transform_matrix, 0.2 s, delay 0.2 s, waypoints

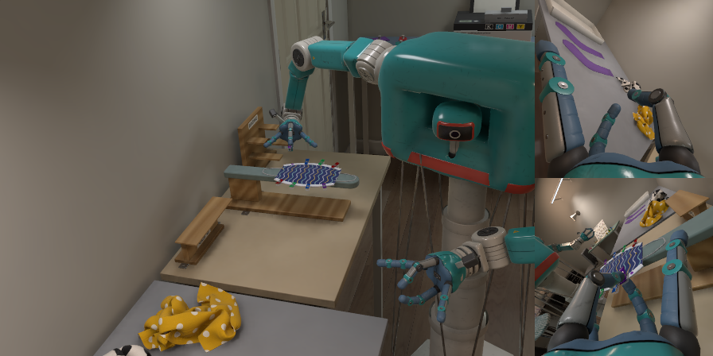R 74 -588 167, 74 66 -12, -4 -13 -99, 0, tips 0 -8 122, 80 0 121, 0 6 121, -80 0 121. L 534 159 245, 94 -34 -9, 8 -4 100, 18, tips 0 16 123, 95 0 110, 0 -16 123, -96 0 109. Base. Camera 1278 649 988, -58 -66 -48, -71 70 -10
right matrix: 0.670 -0.039 0.741 0.074 -0.739 -0.131 0.661 -0.588 0.071 -0.991 -0.117 0.167; gripper: 0.000; thumb: 0.000 -0.008 0.122; index: 0.080 0.000 0.121; middle: 0.000 0.006 0.121; ring: -0.080 0.000 0.121
left matrix: 0.343 0.082 0.936 0.534 0.939 -0.041 -0.340 0.159 0.010 0.996 -0.091 0.245; gripper: 0.018; thumb: 0.000 0.016 0.123; index: 0.095 0.000 0.110; middle: 0.000 -0.016 0.123; ring: -0.096 0.000 0.109
base: 0.000 0.000 0.000

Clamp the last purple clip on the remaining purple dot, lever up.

right matrix: 0.679 -0.035 0.733 0.074 -0.730 -0.132 0.670 -0.584 0.073 -0.991 -0.115 0.129; thumb: 0.000 0.015 0.104; index: 0.084 0.000 0.118; middle: 0.000 -0.022 0.097; ring: -0.084 0.000 0.118
left matrix: 0.342 0.079 0.936 0.534 0.940 -0.040 -0.340 0.159 0.011 0.996 -0.088 0.246; index: 0.097 0.000 0.108; ring: -0.096 0.000 0.108
